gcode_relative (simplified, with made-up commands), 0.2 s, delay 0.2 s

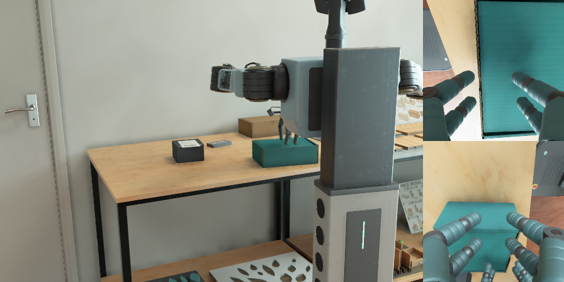R 486 -166 118, -1 35 -94, -100 -3 0, 29, tips 19 -22 131, 19 23 131, -19 23 131, -19 -22 132. L 456 -5 108, 7 1 -100, 100 -2 7, 43, tips 18 29 131, 19 -30 131, -19 -30 131, -19 39 131. Base. Camera -1297 643 545, 96 -18 -23, -19 -98 -3

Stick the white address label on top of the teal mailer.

T1 G91 G1 X12.1 Y19.4 Z5.2 A-4.3 B-0.2 C-0.5 S6.4
T1 M100 (thumb) 0.0 6.6 -3.1
T1 M100 (index) 0.0 -10.5 -5.0
T1 M100 (middle) 0.0 -10.0 -4.8
T1 M100 (ring) 0.0 11.3 -4.8
T2 G91 G1 X14.3 Y56.4 Z-1.2 A-0.2 B-2.4 C-1.3 S23.1
T2 M100 (thumb) 0.0 -2.7 -0.6
T2 M100 (index) 0.0 3.7 -0.9
T2 M100 (middle) 0.0 3.7 -0.9
T2 M100 (ring) 0.0 -3.2 0.0
